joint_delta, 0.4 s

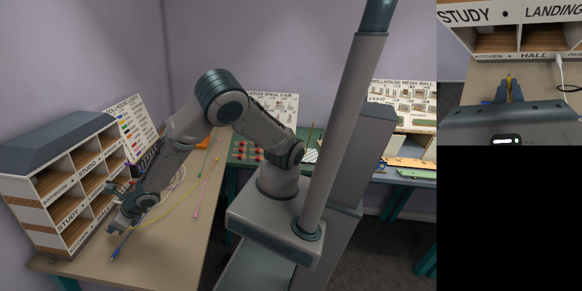R joints -74 47 -28 112 10 -11 24, 476 437 850, 59 30 -75, 45 -89 0, 11. Torso joints 515. Base. Camera -57 652 1426, 45 -75 -49, -86 -52 2

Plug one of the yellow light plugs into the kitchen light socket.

R459550450461559511520489 B500500500
